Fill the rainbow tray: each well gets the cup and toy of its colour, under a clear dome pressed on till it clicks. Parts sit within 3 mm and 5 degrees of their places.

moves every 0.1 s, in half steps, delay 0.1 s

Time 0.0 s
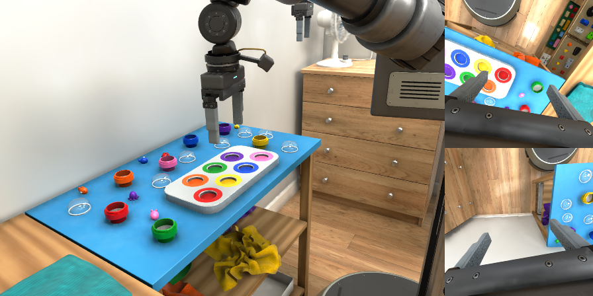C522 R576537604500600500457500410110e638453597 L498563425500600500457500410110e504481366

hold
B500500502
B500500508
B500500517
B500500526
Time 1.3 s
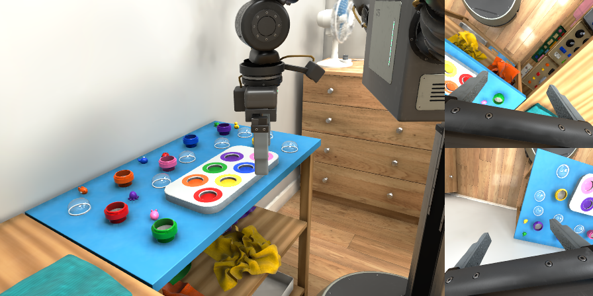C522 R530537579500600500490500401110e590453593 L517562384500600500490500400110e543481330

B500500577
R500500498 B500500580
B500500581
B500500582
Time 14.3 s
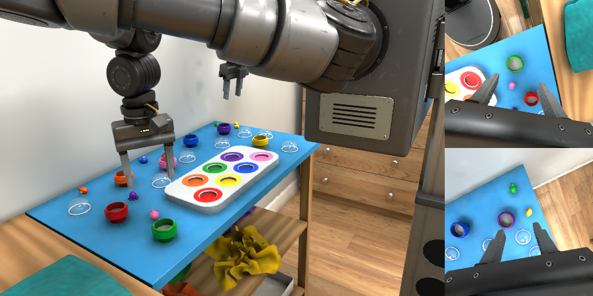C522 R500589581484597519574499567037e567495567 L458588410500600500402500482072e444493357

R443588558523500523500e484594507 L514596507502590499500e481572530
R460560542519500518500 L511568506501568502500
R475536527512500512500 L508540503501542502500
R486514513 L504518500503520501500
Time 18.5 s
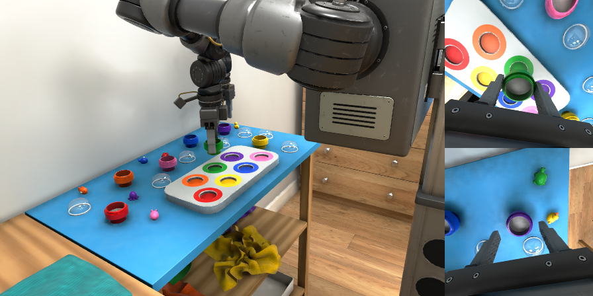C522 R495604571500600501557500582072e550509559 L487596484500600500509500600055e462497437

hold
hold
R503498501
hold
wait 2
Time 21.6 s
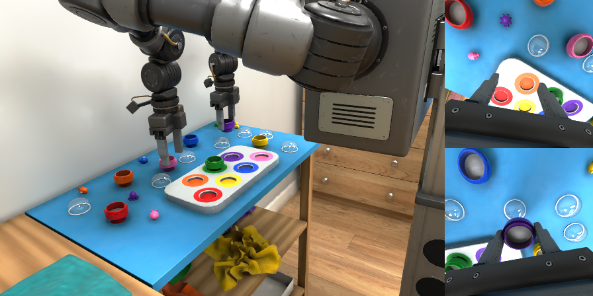C522 R498598532499600501557500582055e547504556 L455593456500600500535500594072e445492402

R507486388 L399536409500526500500e472538407
R507492396 L407538414499524503500e476546412
R509498411 L422536427501524502500e484546430
R507502438 L445526450500518500500
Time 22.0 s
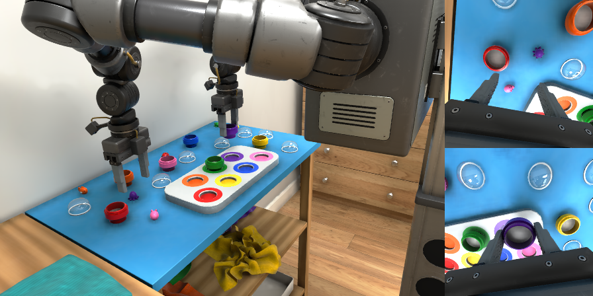C522 R500596510500600501557499582055e539503548 L435601438500600500551499586072e440500384

R504502461e481492476 L465518470498512501500
R503502483e489492485 L484508489
Re499492498 L497502497
hold
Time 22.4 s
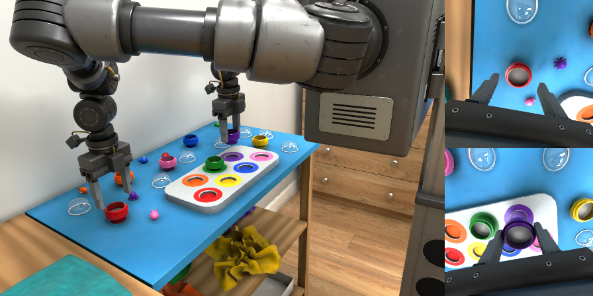C522 R500596502500600501557500582055e536502544 L428604432500600500557500582072e440502381

hold
hold
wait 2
R497500499 L501498502
hold
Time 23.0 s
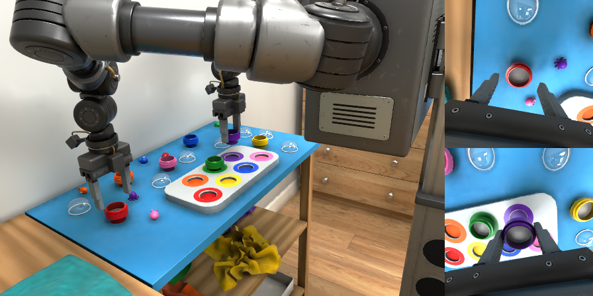C522 R500596503500600500557500582055e536501544 L428604432500600500557500582072e440502381

hold
hold
R500510500 L500508500
R500524500 L500518500
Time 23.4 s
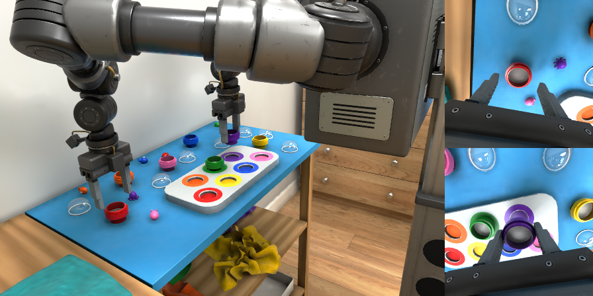C522 R500597502500600500557500582055e536502544 L428604432500600500557500582072e440502382

R500546500 L500534500
R500560500 L498544501
R501554502 L500538500
R503536501 L500526500e497526499
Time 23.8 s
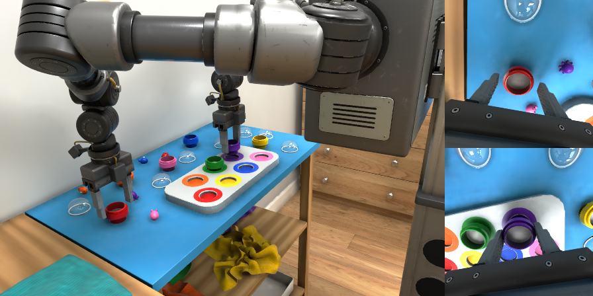C522 R500606502500600500557500582055e535508544 L428611432500600500557500582072e439506383

R502520499 L500514500e498524495
R502508499500500500511 L501506497502500499479e499514494
Le501508493
R500500500
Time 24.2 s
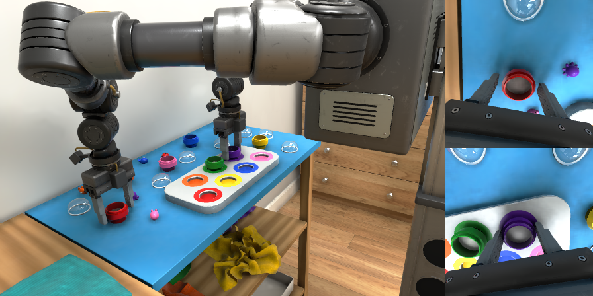C522 R500610502500600500557500582066e534512544 L428614432501600500557499582058e439511382

hold
hold
hold
R500498500 L501498502
R500486500 L503484501
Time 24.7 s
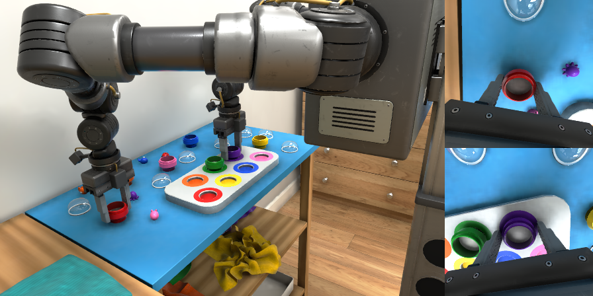C522 R500610502500600500557500582066e534512544 L428614432501600500557499582055e439511382

R501468502 L512466503
R508442508 L549452511
R517430519e526440524 L589446522
R541452548 L618448529498500501500
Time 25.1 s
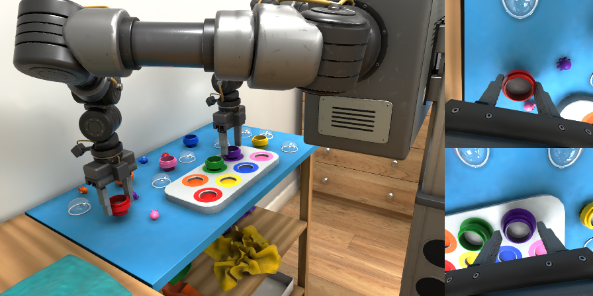C522 R501602503500600500557500582066e537504546 L435607434500600501557499582055e440506381

R565490576500500500506 L630452532
R575516591 L635464534
R574522592 L634470535
R566524580 L625482530
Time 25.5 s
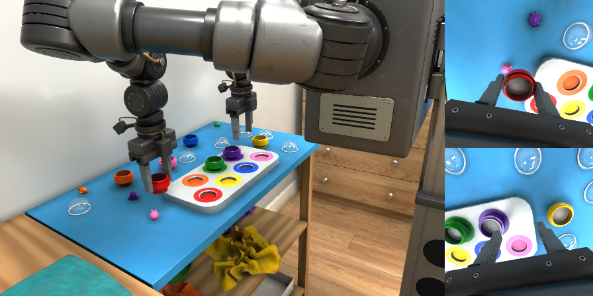C522 R514600519500600500557500582072e553504561 L462598440500600500557500582055e441501393

R557522564 L607490525e519490581
R540516546 L578498518e519494568
R526510530 L549502511
R511504515 L522504506
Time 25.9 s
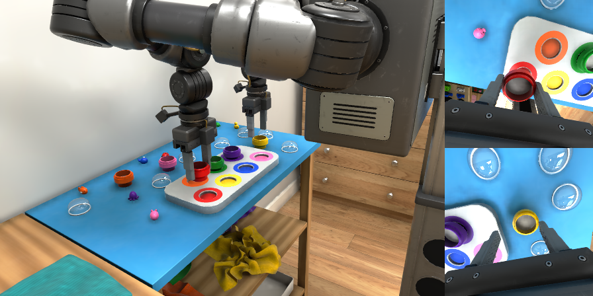C522 R525604532500600500557500582072e565506568 L482596445500600500557500582055e445499406

hold
hold
hold
hold
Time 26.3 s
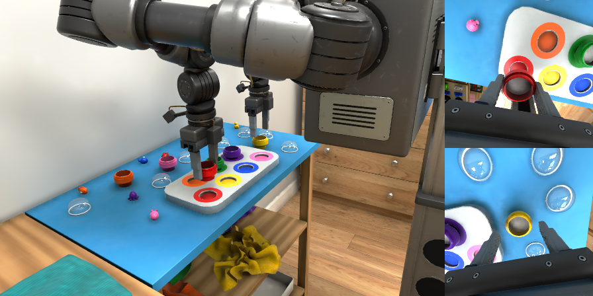C522 R525604533500600500557500582072e565506568 L483596445500600500557500582055e445500407

R500508500 L500510500
R502518499 L500524500
R502534499 L499546498
R500544500e493526499 L500560500
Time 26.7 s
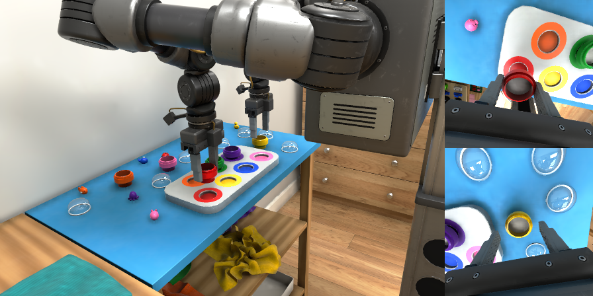C522 R526606533500600500557500582072e565509568 L483600445500600500557500582055e445504408

R500538500 L500554500
R500526500 L502536499501500502500
R500514500 L502518499
R500506500500500500479 L502508499500500500511
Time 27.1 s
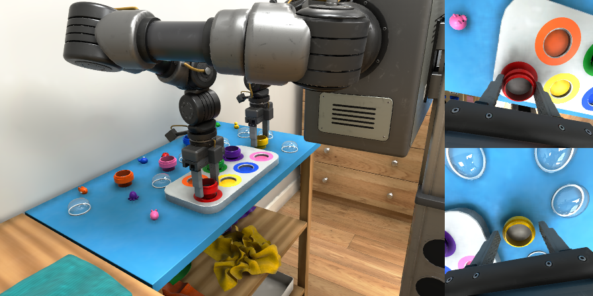C522 R525613533500600500557500582072e564513568 L483609445500600500557500582055e444511409

hold
hold
hold
R502500499 L500500500
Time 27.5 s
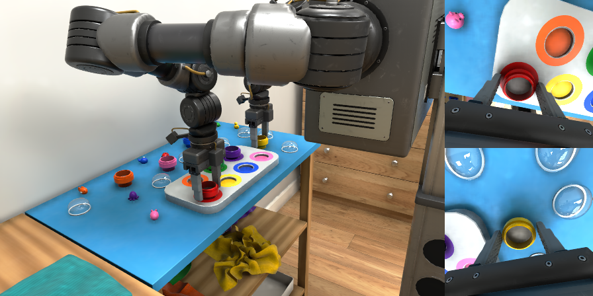C522 R525614533500600500557500582055e563513568 L483610445500600500557500582066e444512409

hold
R500498500 L500498500
R499482498 L500490500
R496462491 L500478500
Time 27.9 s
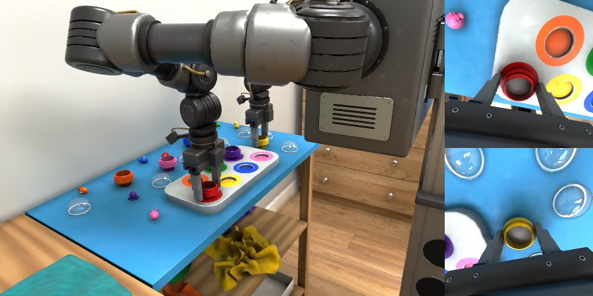C522 R525614533500600500557500582055e564512568 L483610445500600500557500582066e444511409

R483444457 L497458497
R465436417 L489444494500502500500
R452442386e406458432 L464456483500512500500
R446456369e398464418 L437480471500524500460
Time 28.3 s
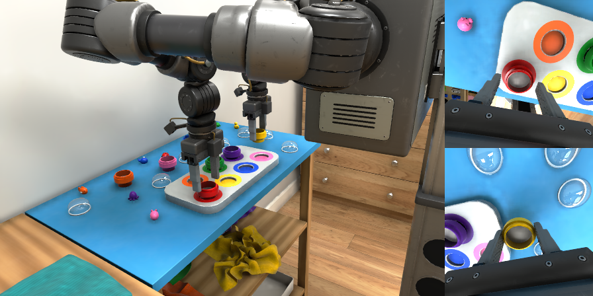C522 R521602521500600500557500582055e552504560 L482601445500600500559500581066e444504404

R440470360e395480402 L424498466500542500460e484488429
R441478358e400490393 L424506466500556500460e485494428
R443484361e410496387 L426510467500564500468e489500435
R445490365e421500386 L429514468500566500500
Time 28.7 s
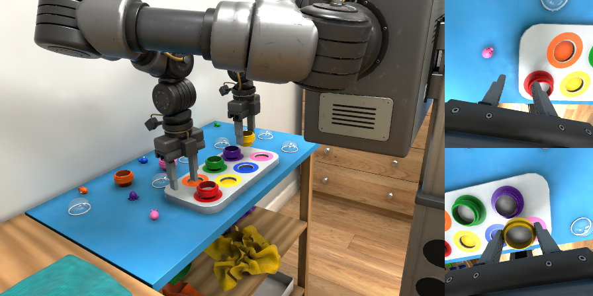C522 R508596492501600501557499582055e531501538 L466601438500600500581500558035e441502389

R449498374e435504387 L433512473500566500500
R457502392 L443514475500560500500
R468504422 L460510483501546502500
R482502453 L476506491501530502500
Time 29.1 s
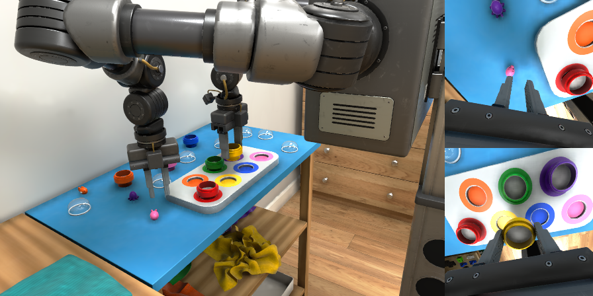C522 R499596470501600501557499582055e521502520 L454603433501600500598499521024e440503382

R494502481 L490502498
R498500496 L498500501500504500500
hold
hold
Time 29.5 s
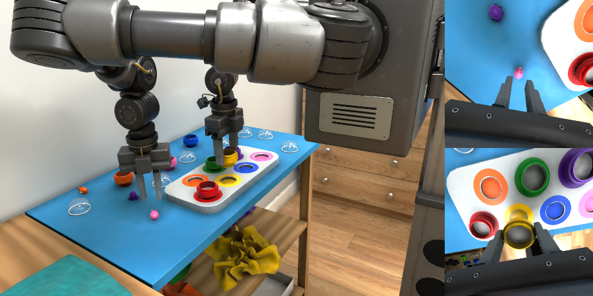C522 R497596463500600500557500582055e519503514 L451604432500600500600500508024e440504380

hold
R500512500
R500526500
R500546500
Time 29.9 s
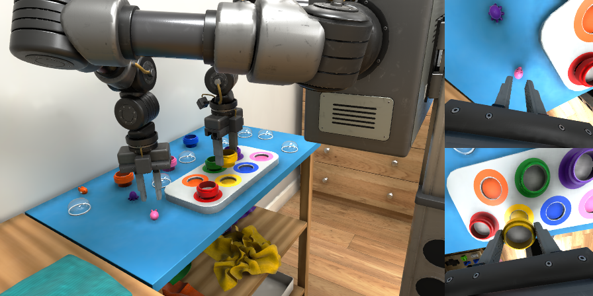C522 R496598463500600500557500582055e519505514 L451604431500600500600500508024e440504380

R500560500
R501554502
R500536500
R500518500
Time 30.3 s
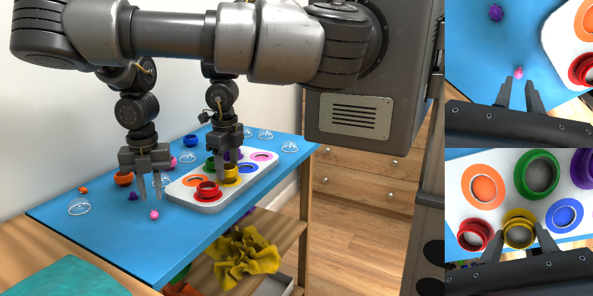C522 R496608464500600500557499582055e518513513 L451604431500600500600500508024e440504380

R500508500498500501511
hold
hold
hold
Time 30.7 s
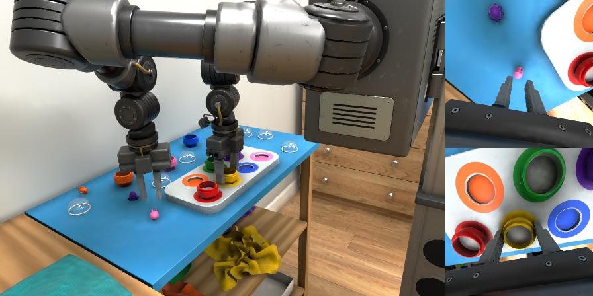C522 R496610464500600499557500582066e518514514 L451604431500600500600500508024e440504380

R502496499 L498498501500498500540
R502480499 L494496507500490500540
R498460505501502502500 L488494518500480500540
R488432527501508502500 L478490538500464500533
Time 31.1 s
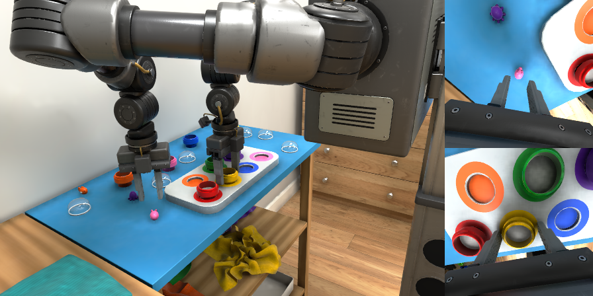C522 R496607463500600500557500582066e518511514 L450603432500600500599500513047e440504381

R478414558500514500500 L467488554500450500500
R464430597499524498500e532430558 L459488566500442500500
R451460627499532498506e537440558 L455492572500442500500
R442486641500538500500 L454496573500442500500
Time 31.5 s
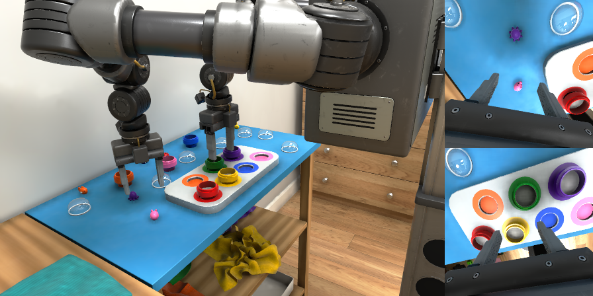C522 R491593478500600500568500574066e524498525 L443601444500600500588500547073e441504391

R442502642500538500500 L455498570500444500500
R441514644500538500500 L453500571500442500500
R445524643500538500500 L455504570499442503500
R445530643502538499500 L455508570499442503500
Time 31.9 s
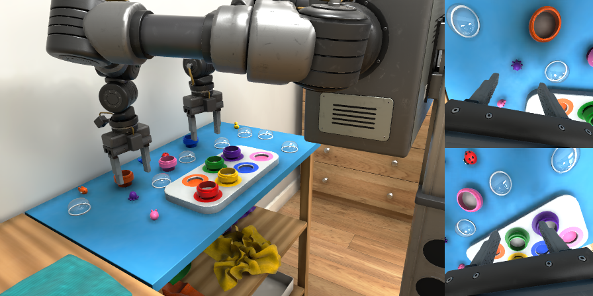C522 R479594508500600499585500552072e529501535 L433601459501600500561499579073e444508406

R446534635503538501500 L456510570500444500500
R450536623503536501500 L458510563500446500500
R457536605501534502500 L463508554501448502500
R468526576501526502500 L473506538501460502500
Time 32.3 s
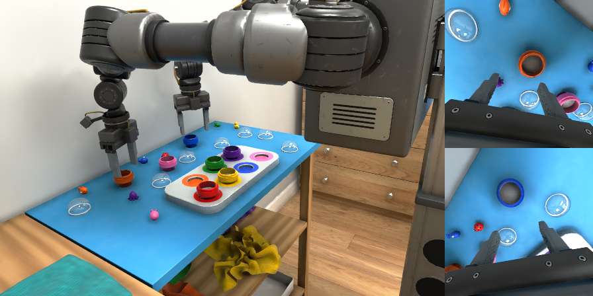C522 R468601536501600499596500528072e526512531 L424603473501600500524500597073e451514423

R481516546503516501500 L484504523501476502500
R490508517 L493502510501490502500
hold
R499500498500500500500
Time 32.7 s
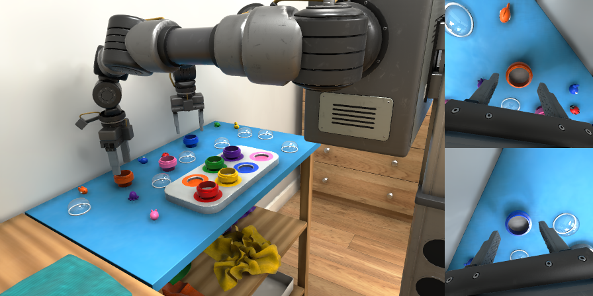C522 R464604545500600500598500518072e523517525 L421604477500600500509500600073e454516428

hold
hold
hold
R499500498
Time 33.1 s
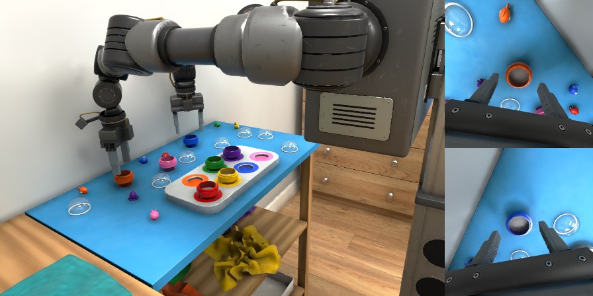C522 R464604545500600500598500518072e523517525 L421604477500600500509500600073e454516428

R499502498 L500500500
R500508500 L500508500
R501518502 L500518500
R501532502 L500532500
